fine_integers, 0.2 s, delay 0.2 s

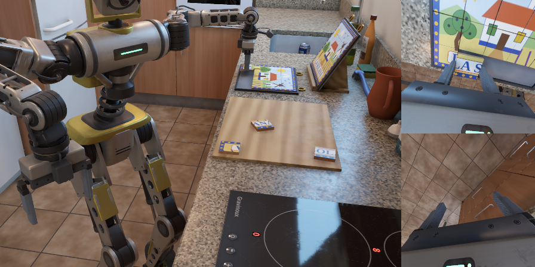R 410 -397 72, 0 0 -100, 0 100 0, 110. L 24 640 41, -5 6 -100, 60 -80 -7, 55. Base. Camera 1072 -652 584, -63 62 -47, 69 72 1
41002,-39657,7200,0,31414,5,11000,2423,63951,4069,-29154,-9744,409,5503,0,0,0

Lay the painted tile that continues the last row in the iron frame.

41015,-39649,7198,0,31416,3,11000,2584,64087,3278,-29148,-9747,465,4897,0,-1,0
